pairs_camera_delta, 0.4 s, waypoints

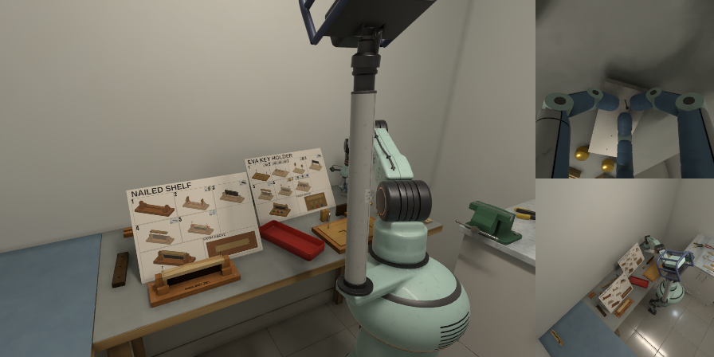R 425 70 1554, -1 94 35, 78 -21 59, 16, tips 0 -16 133, 13 8 133, -14 8 133. Base. Camera 634, 0 -94 -35

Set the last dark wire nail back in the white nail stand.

grip=-16 thumb thumb_x=+0 thumb_y=+9 thumb_z=-1 index index_x=-8 index_y=-5 index_z=-1 middle middle_x=+8 middle_y=-5 middle_z=-1
